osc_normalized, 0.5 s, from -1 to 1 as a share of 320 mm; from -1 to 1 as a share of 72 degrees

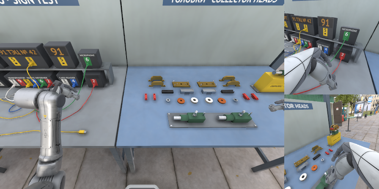R 448 -560 1045, 58 27 -77, 42 -91 0, 15, tips 16 29 122, 18 73 124, 7 47 80, -11 43 71. L 592 360 965, 39 -48 -78, -77 -64 1, 15, tips 16 -29 122, 18 -73 124, 7 -47 80, -11 -44 71. Base. Head 0 46. Camera 133 -2 1434, 69 0 -72, 0 -100 0

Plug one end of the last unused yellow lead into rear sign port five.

[0.000, 0.001, 0.000, 0.000, 0.000, 0.000, 0.72, 0.000, 0.000, 0.000, 0.000, 0.000, 0.000, 0.000, 0.000, 0.000, 0.000, 0.000, 0.000, -0.326, -0.004, -0.209, -0.009, -0.014, -0.418, 0.71, 0.000, 0.000, 0.000, 0.000, 0.000, 0.000, 0.000, 0.000, 0.000, 0.000, 0.000, 0.000, 0.000, 0.000, 0.000, 0.000, 0.000]
